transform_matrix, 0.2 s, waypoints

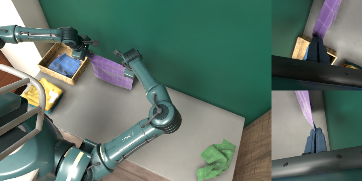R 552 -196 1013, 34 5 -94, 94 1 34, 2. L 550 49 1009, 34 -10 -93, -93 -13 -33, 2. Base. Camera -15 -396 1911, 46 15 -88, 39 -92 5
right matrix: -0.025 0.940 0.339 0.552 0.999 0.011 0.046 -0.196 0.039 0.340 -0.940 1.013; gripper: 0.002
left matrix: 0.091 -0.935 0.343 0.550 -0.986 -0.133 -0.101 0.049 0.140 -0.329 -0.934 1.009; gripper: 0.002
base: 0.000 0.000 0.000

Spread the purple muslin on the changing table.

right matrix: -0.026 0.941 0.337 0.527 0.999 0.012 0.045 -0.196 0.039 0.337 -0.941 0.990; gripper: 0.000
left matrix: 0.056 -0.939 0.339 0.527 -0.990 -0.097 -0.105 0.049 0.132 -0.330 -0.935 0.987; gripper: 0.000
